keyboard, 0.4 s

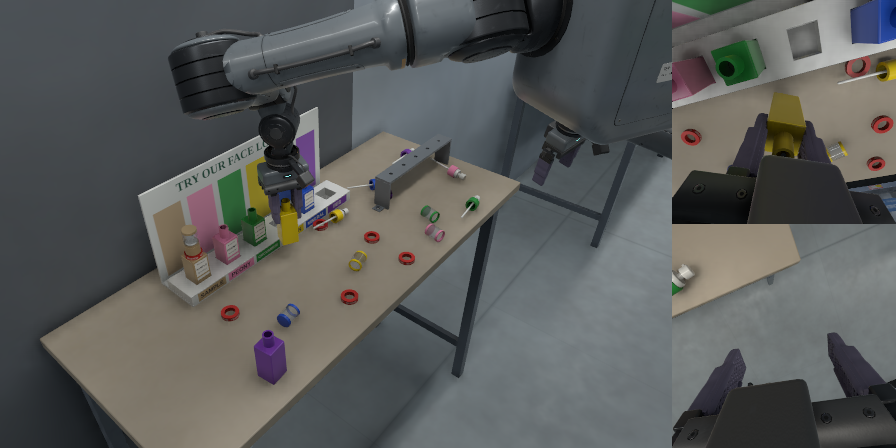R 515 678 1106, -2 98 20, 78 -11 61, 94. L -108 674 926, 0 100 0, 91 0 40, 37. Base. Camera 1611, 0 60 80, 100 0 0

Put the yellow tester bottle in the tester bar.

L> a15 r16 w51 e42 x12
